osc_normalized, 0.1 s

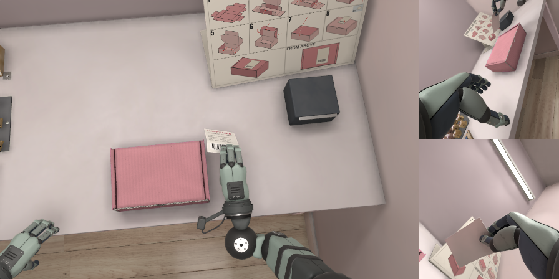R 654 -163 976, 89 -2 -46, 47 4 88, 0, tips 15 36 103, 16 44 105, 3 41 104, -10 42 101. L 485 255 930, 12 -8 -99, -84 53 -14, 70, tips 12 2 104, 18 -80 105, 3 -81 105, -11 -81 102. Base. Camera 465 -103 1785, 26 -3 -97, -9 -100 1

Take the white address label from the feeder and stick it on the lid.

[-0.028, 0.112, 0.004, -0.006, -0.004, 0.000, 1.00, 0.000, 0.000, 0.000, 0.000, 0.000, 0.000, 0.000, 0.000, 0.000, 0.000, 0.000, 0.000, 0.000, 0.000, 0.000, 0.000, 0.000, 0.000, -0.73, 0.000, 0.000, 0.000, 0.000, 0.000, 0.000, 0.000, 0.000, 0.000, 0.000, 0.000, 0.000, 0.000, 0.000, 0.000]
